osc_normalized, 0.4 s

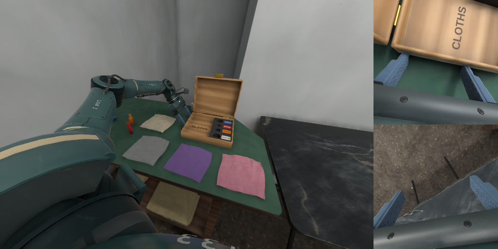R 378 -401 181, 0 0 -100, 0 100 0, 110. L 542 452 26, 20 -53 -83, -93 -38 1, 88. Base. Head 41 35. Camera 95 58 411, 61 54 -58, 66 -75 0

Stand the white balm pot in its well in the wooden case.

[0.000, 0.000, 0.000, 0.000, 0.000, 0.000, -1.00, 0.009, 0.095, 0.038, -0.051, -0.031, 0.079, -0.38, 0.001, 0.000, -0.001, 0.000, 0.000]
